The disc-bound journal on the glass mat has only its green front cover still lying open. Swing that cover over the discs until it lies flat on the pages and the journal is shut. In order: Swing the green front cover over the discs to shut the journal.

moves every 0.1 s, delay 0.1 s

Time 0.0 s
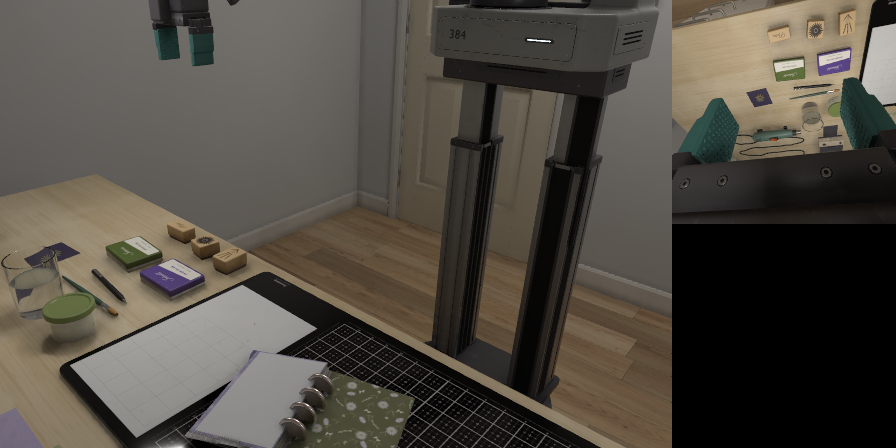C525 R436533490500600500572500431094e460484495

hold
B500502500
B500508500
B500517500
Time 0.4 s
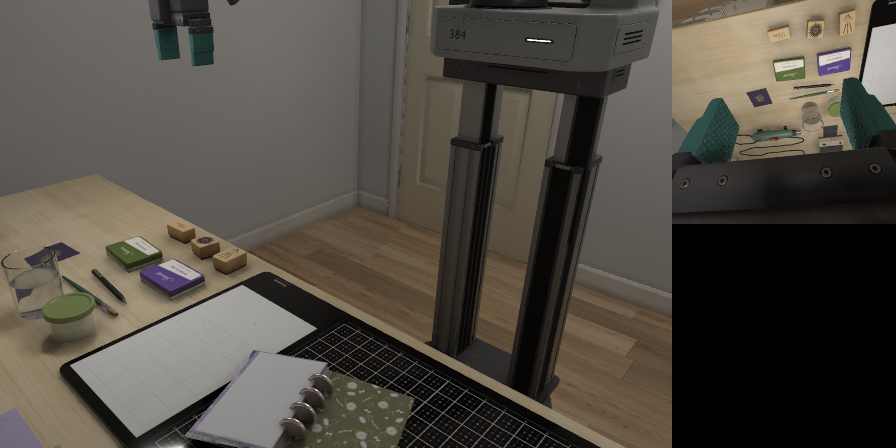C525 R436533490500600500572500431094e460484495

B500526500
B500534500
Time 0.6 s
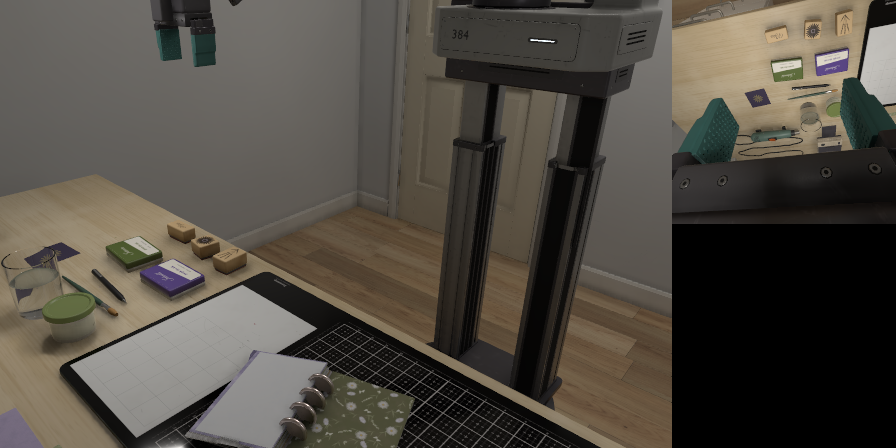C525 R438533488500600500572500431094e463484493

B500542499
B500549499
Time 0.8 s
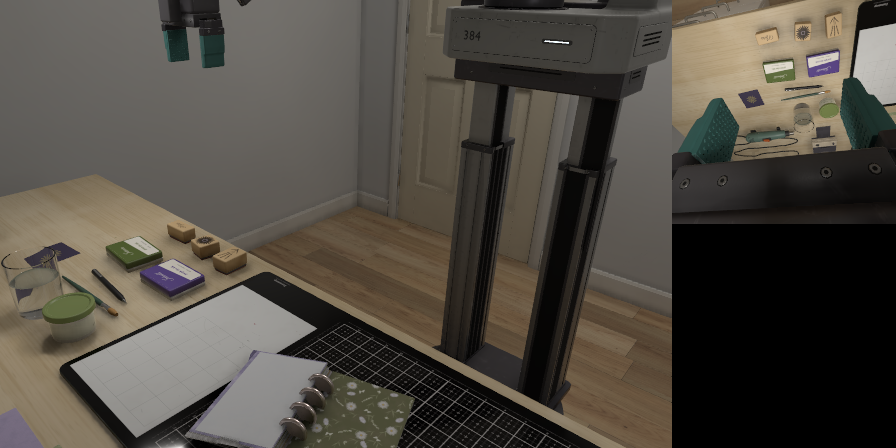C525 R442533484500600500572500431094e467484489

B500556499
B500561500
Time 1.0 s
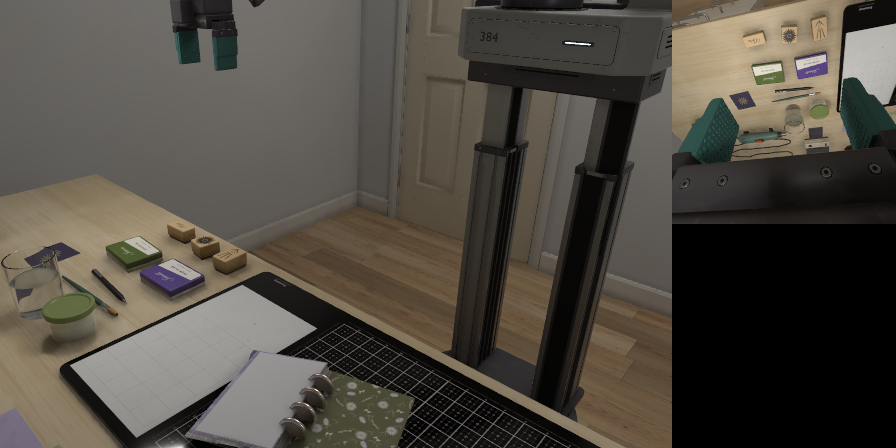C525 R450533477500600500572500431094e474484482

B500565500
B500569500
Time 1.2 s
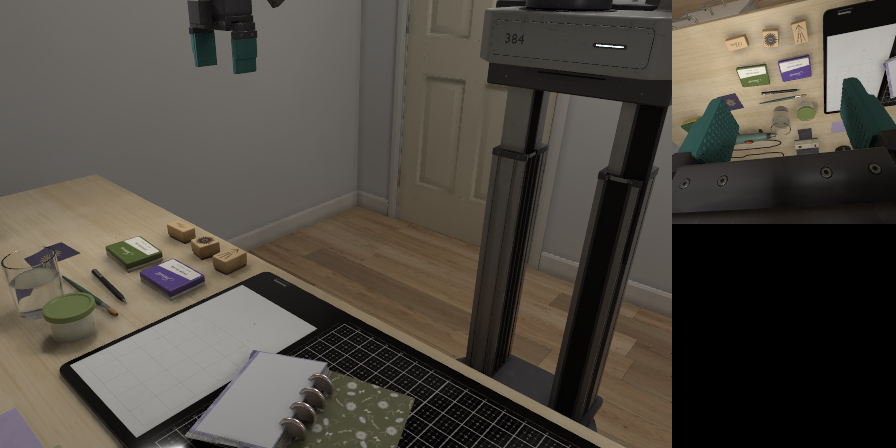C525 R459533468500600500572500431094e483484474

B500572499
B500573499
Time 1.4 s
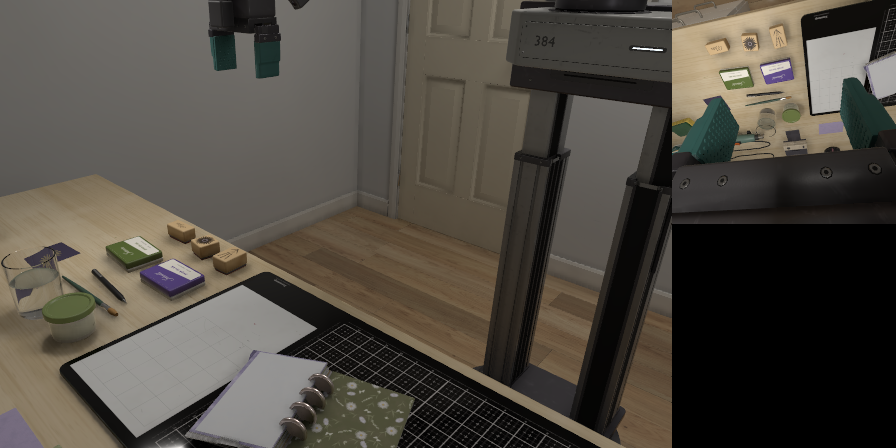C525 R469533458500600500572500431094e494484464

B500574499
B499574500
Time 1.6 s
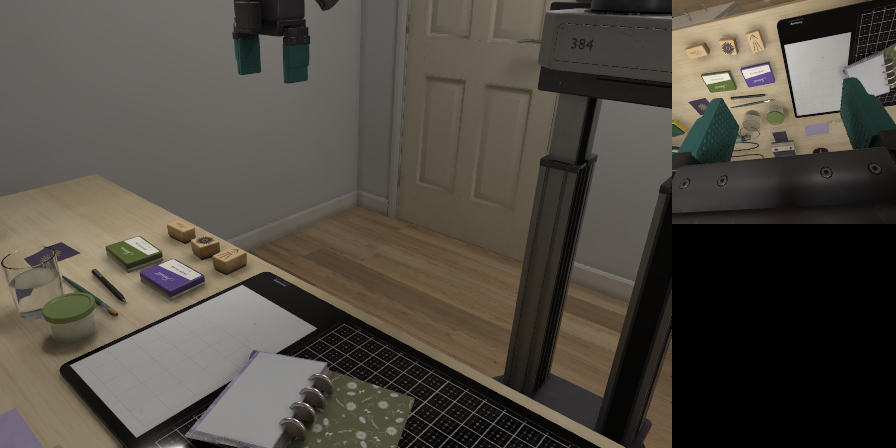C525 R480533448500600500572500431094e505484453

B499574500
B500572499
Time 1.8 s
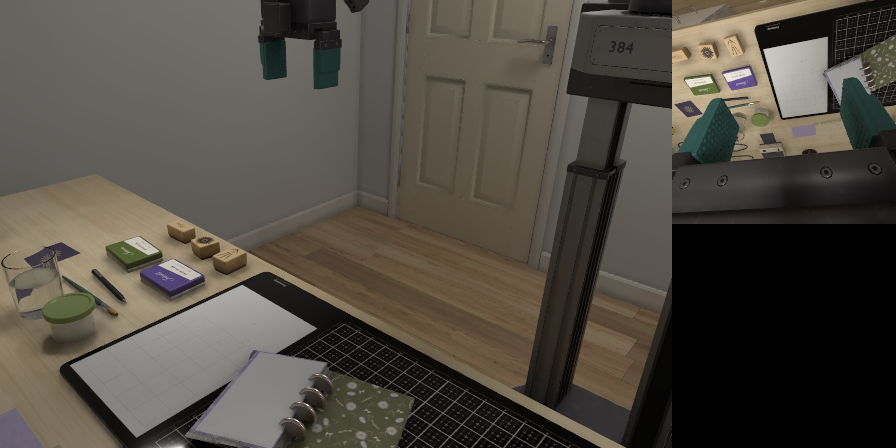C525 R491533438500600500572500431094e516484443

B500568499
B500563499
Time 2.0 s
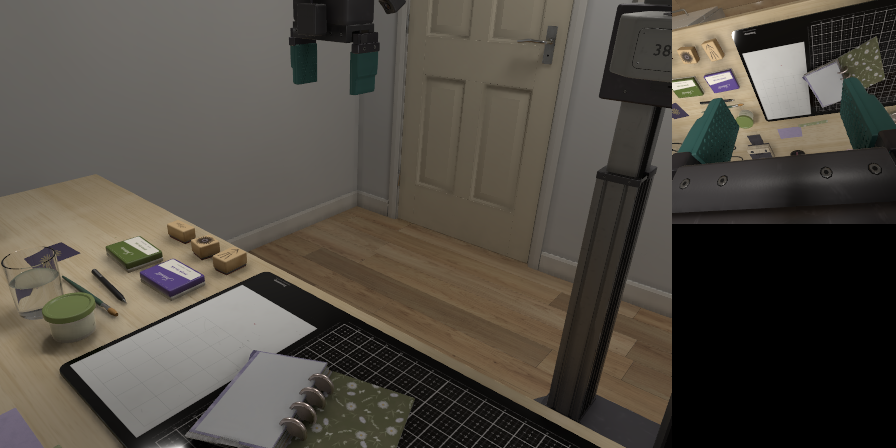C525 R500533430500600500572500431094e526484433

B500558500
B499553500
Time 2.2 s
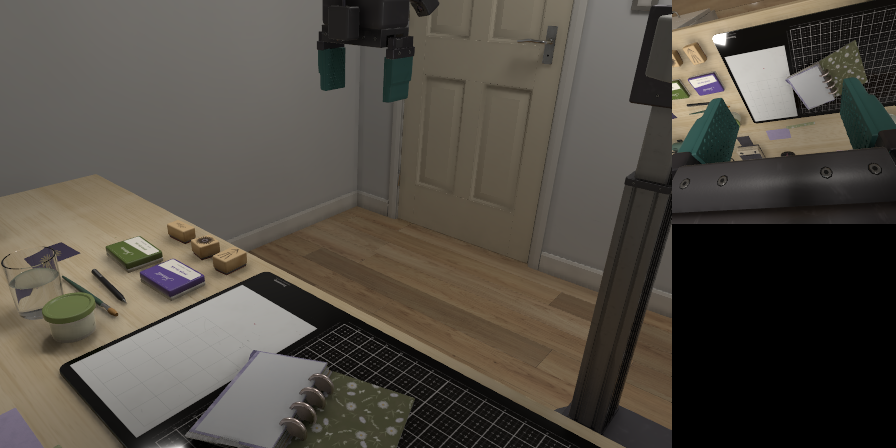C525 R512533418500600500572500431094e536484424

B499546500
B500539499
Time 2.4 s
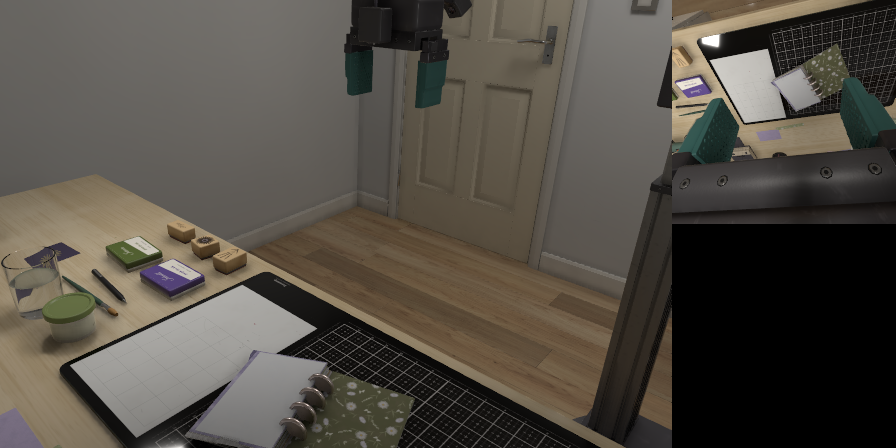C525 R520533410500600500572500431094e544484416

B500531500
B500522500
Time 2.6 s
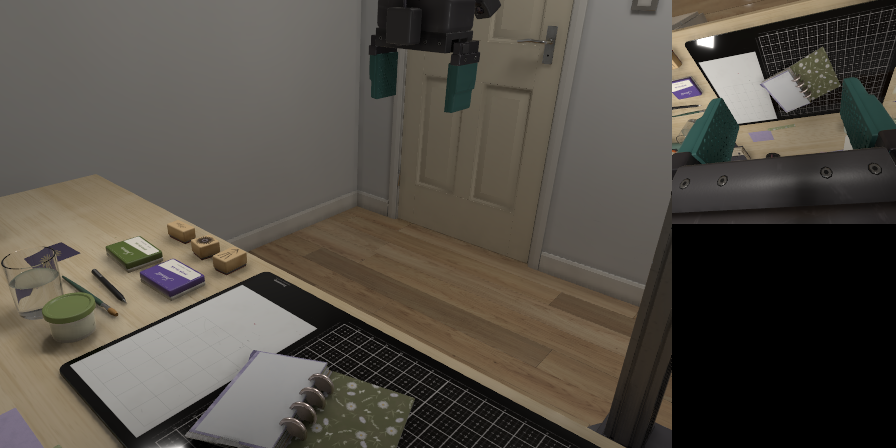C525 R526533405500600500572500430094e550484410

B500513500
hold
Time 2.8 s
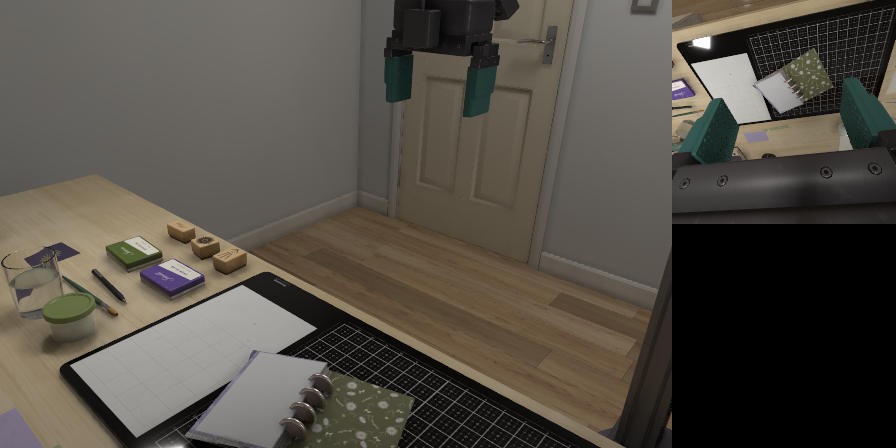C525 R529533401500600500572500430094e554484407

hold
hold
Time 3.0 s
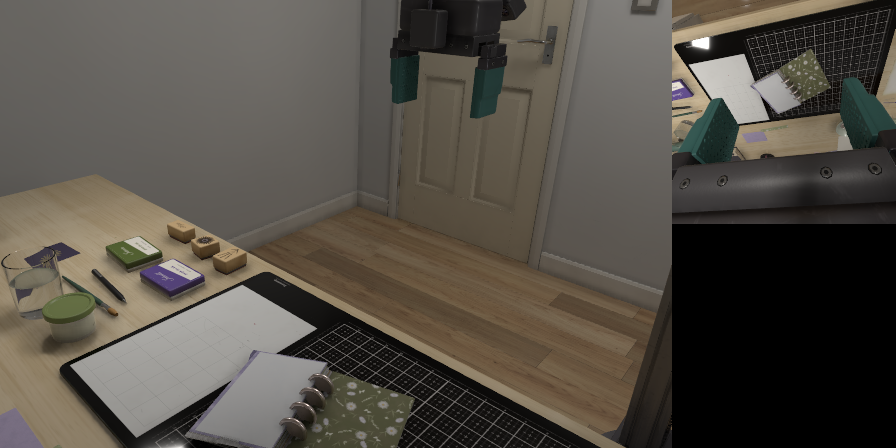C525 R531533400500600500572500430094e555484406

hold
hold
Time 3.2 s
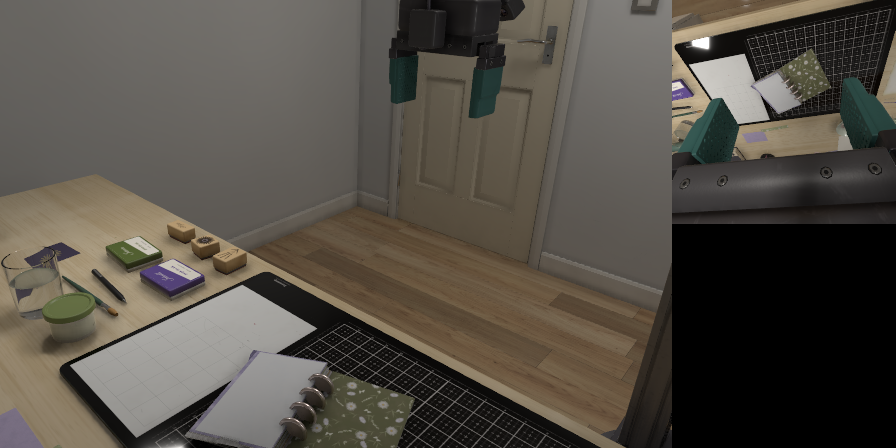C525 R530533400500600500572500430094e555484406

R495500499503494503500
R488499498507487506500
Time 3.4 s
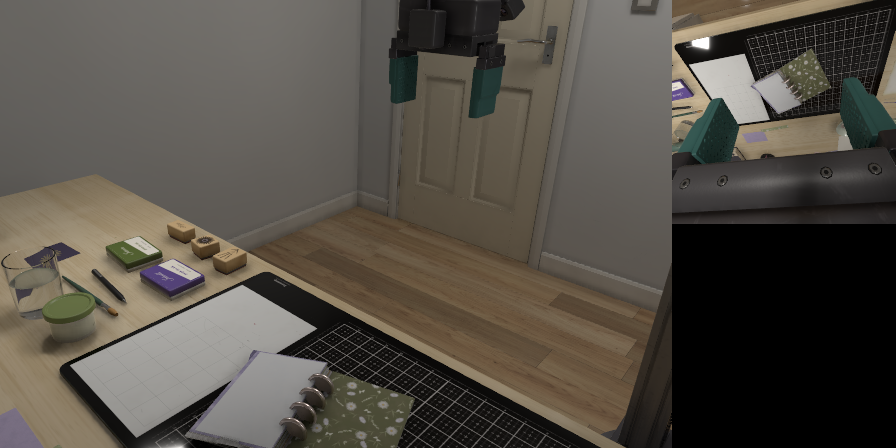C525 R530533400500600500572500430094e555484406

R482498496511480508500
R477496494514475510500
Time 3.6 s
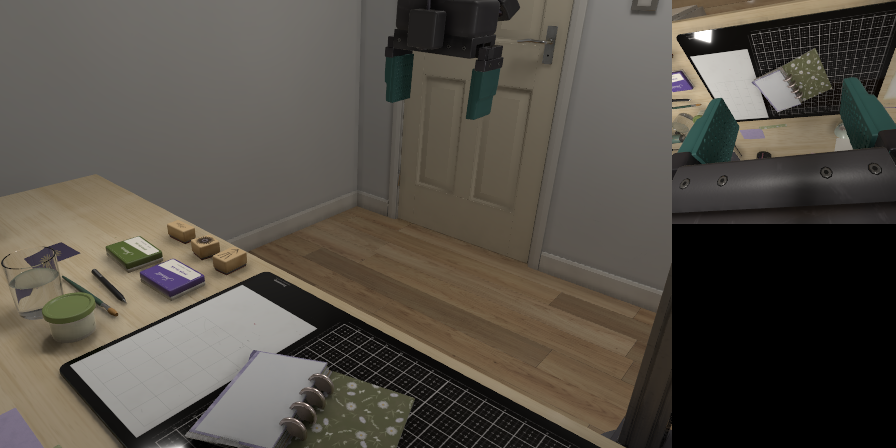C525 R529533400497600502575503434094e555484404

R475494492516472511500
R475492491517471510500
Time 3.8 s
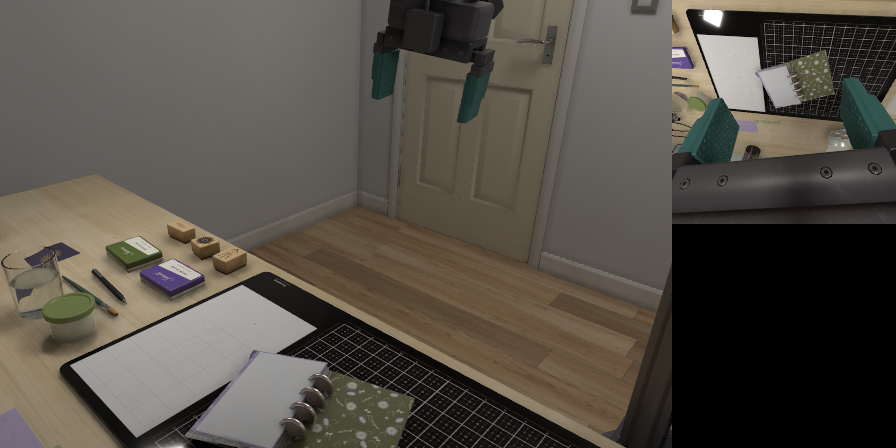C525 R524532399488599512586516451094e554484400

R476490489518472509500
R477488488518472509500
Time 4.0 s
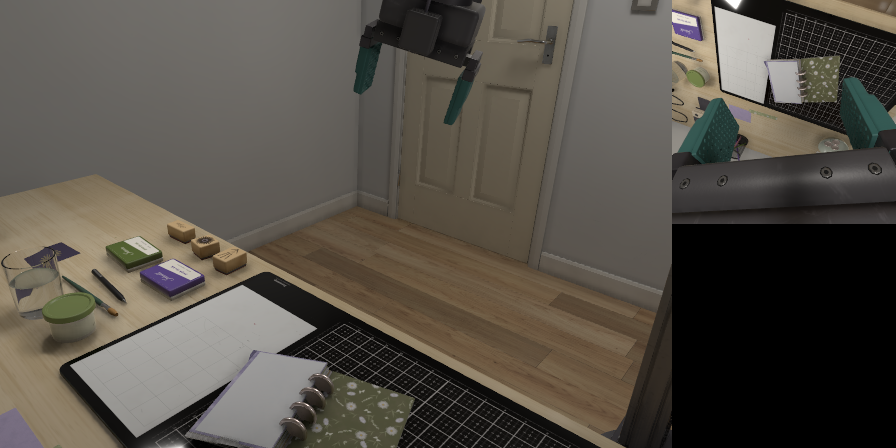C525 R519531397478596520592527472094e553484395

R477486486519472508500
R478485485520472508500
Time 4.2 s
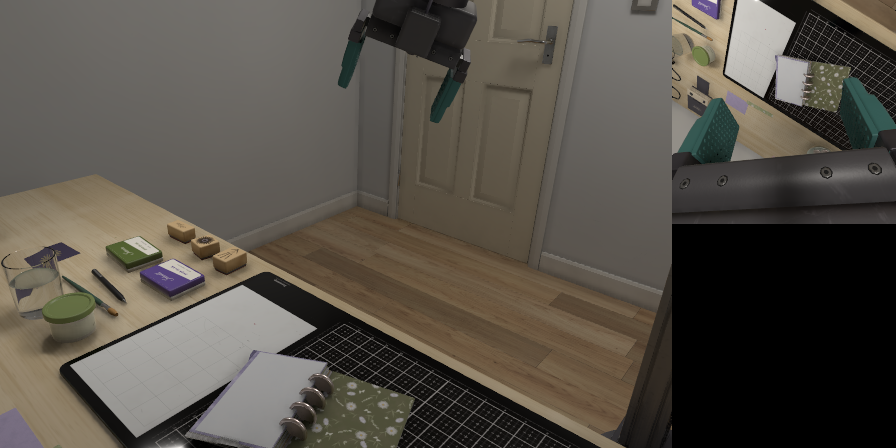C525 R514529395469591526594534493094e553484390

R478484483521474507500
R480483481521474507500
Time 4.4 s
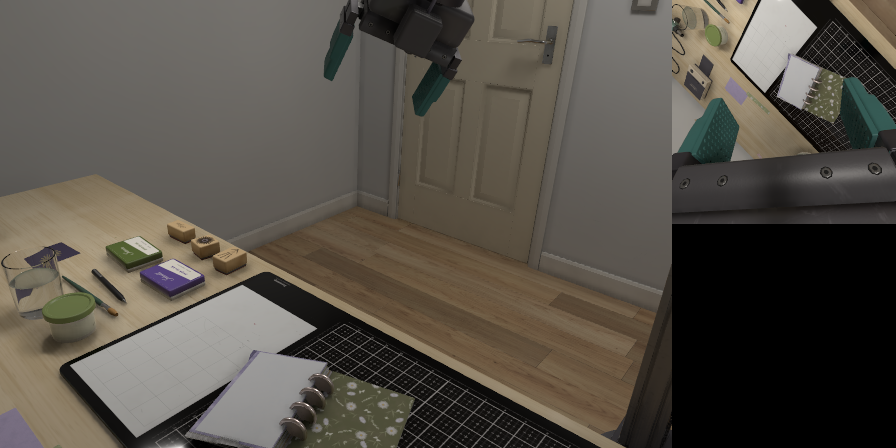C525 R511526393461587530592538511094e553484386

R481481478522475506500
R482480477523475506500
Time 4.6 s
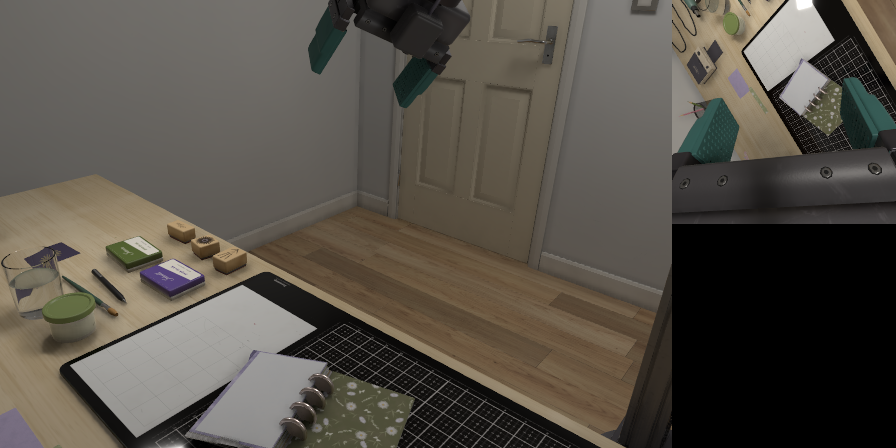C525 R506522388449578535584538538094e554484381

R483479475523476505500
R484479474524476505500
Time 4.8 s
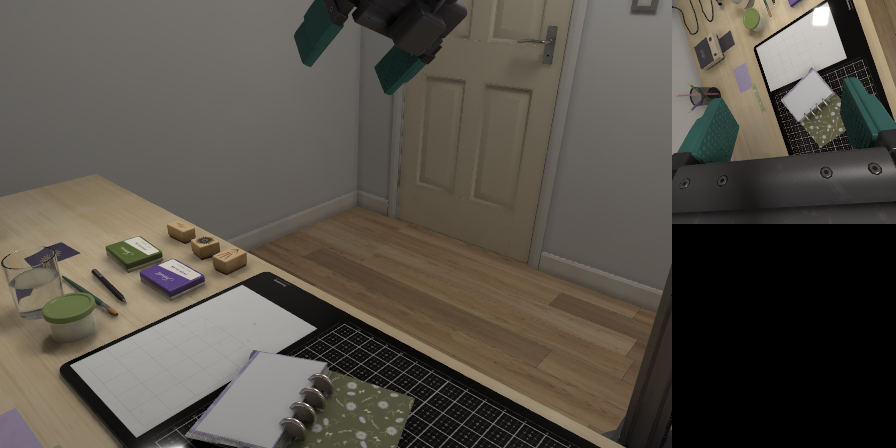C525 R502518383439570537574533558094e554484376

R485478471525476505500
R487479471524478505500
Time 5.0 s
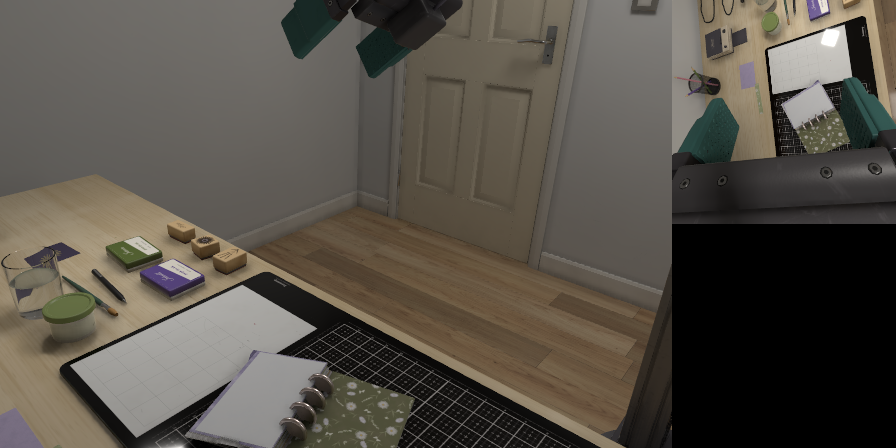C525 R499514378431562537562524574094e554484371

R490481474521482505500
R493485480516486504500
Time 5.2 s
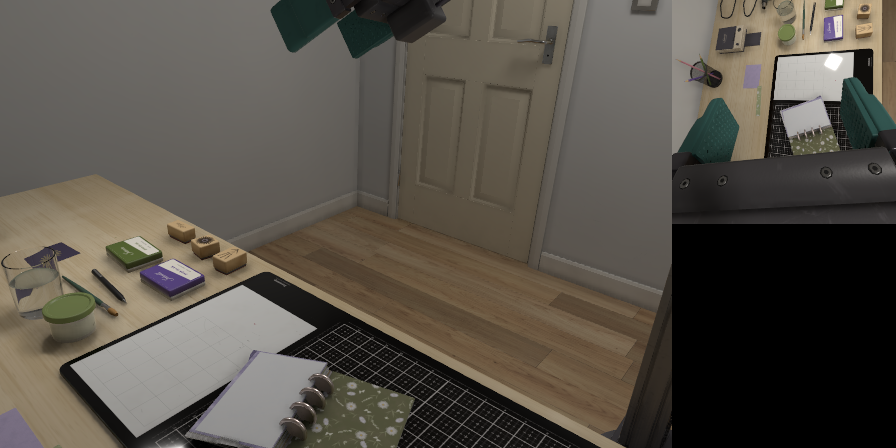C525 R496510372424554536549512586094e555484367

R497491488509492502500
hold
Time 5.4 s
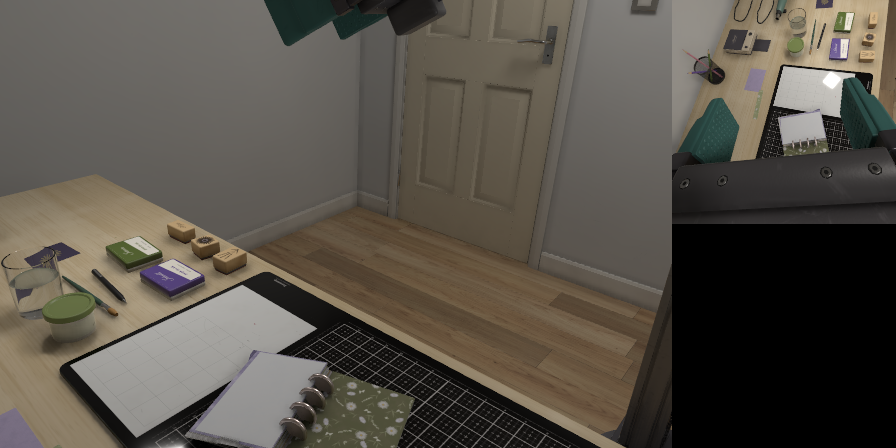C525 R494507368419547534540502592094e556484364

hold
hold
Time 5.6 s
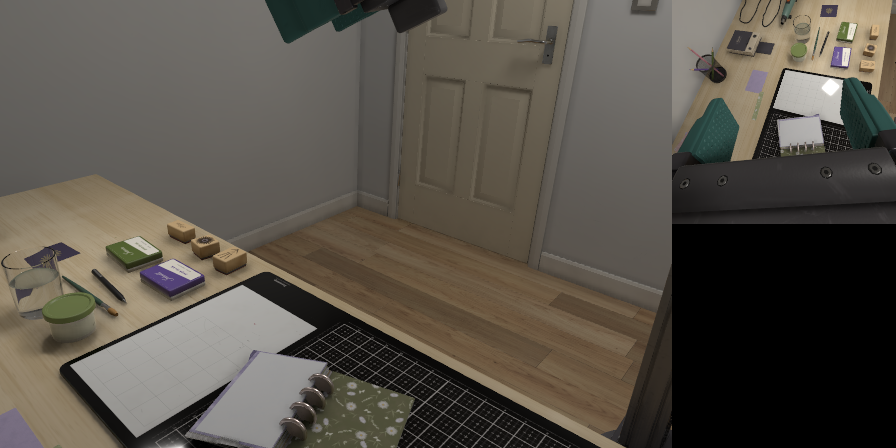C525 R494506367417546533537500593094e556484363

R500501500
R500503500
R500507500e500507500
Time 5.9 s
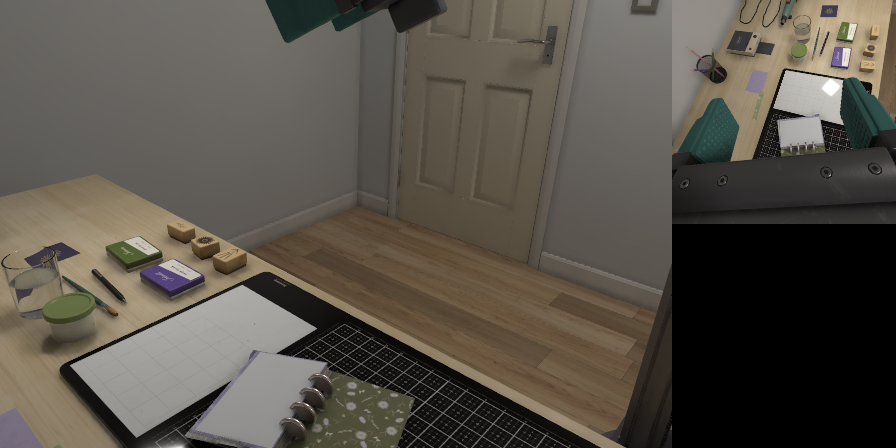C525 R494506367417546533537500593094e556484363

R500511501e500512500
R500515500e500515500
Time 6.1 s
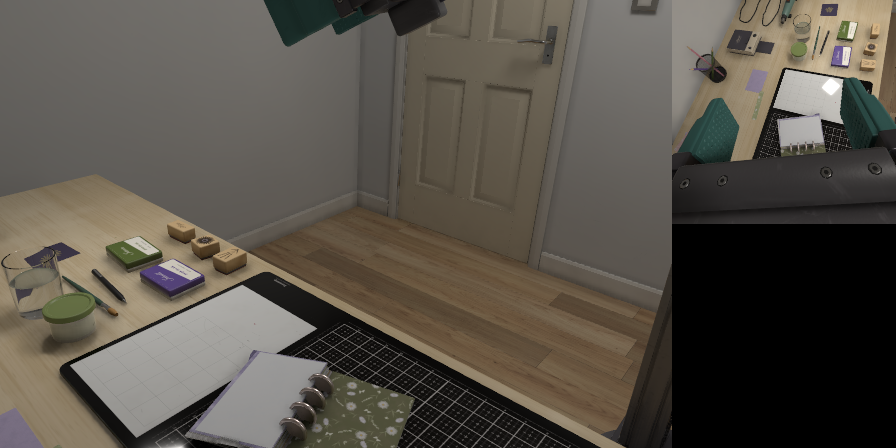C525 R494507367417546533537500593094e556485363

R500518500e500519500
R500522500e499521500
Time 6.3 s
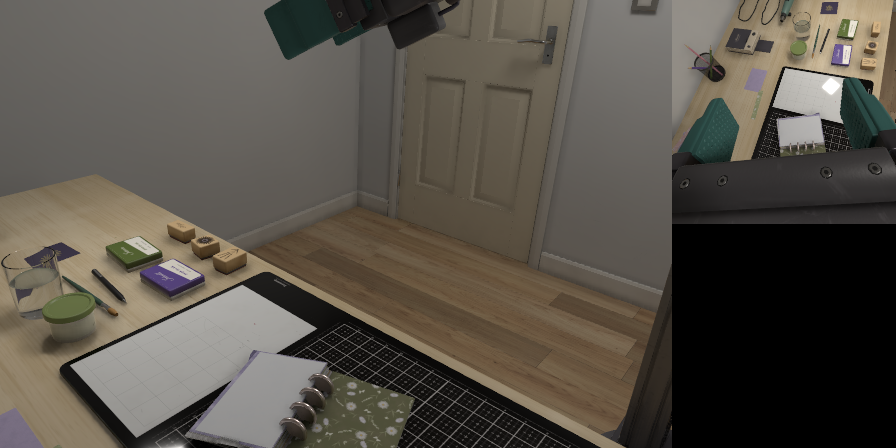C525 R494510367417546533537500593094e556488363

R500525500e499523500
R499528500e498524500
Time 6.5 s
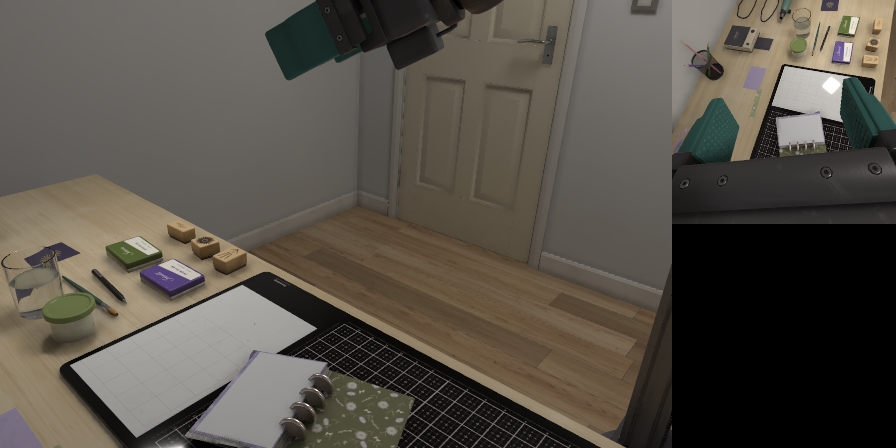C525 R494513367417546533537500593094e556492363

R500530500e498524500
R500529500e499524500
